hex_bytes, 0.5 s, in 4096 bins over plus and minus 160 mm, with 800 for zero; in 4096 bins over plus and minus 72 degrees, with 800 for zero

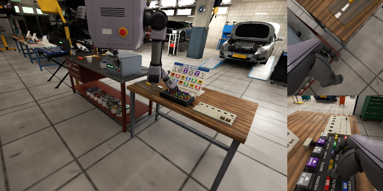R 326 541 1197, 38 85 36, 60 7 -79, 20, tips 15 23 124, 23 71 126, 5 44 68, -12 42 61, -27 39 54. L -303 413 1492, -41 82 -40, -72 -56 -40, 24, tips 15 -20 124, 23 -73 125, 5 -44 74, -11 -40 66, -27 -38 59. Base. Camera 631, 2 46 89, 100 -4 0

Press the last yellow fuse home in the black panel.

81A8068067D578084AF6A7FF8837FF7F37748028007F98278017F58188077F681D800800800800800800C0F800800800800800800800800800800800800800800800800800800
